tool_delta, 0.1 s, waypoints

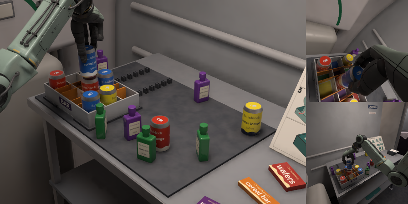R -202 509 1219, 1 100 -1, 12 1 99, 45, tips 19 23 149, 31 87 150, 8 87 150, -13 52 67. Camera 1556, 0 49 87, 100 1 0

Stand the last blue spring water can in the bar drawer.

R552552500500501474486t501515498i499491498m500492497r500500500
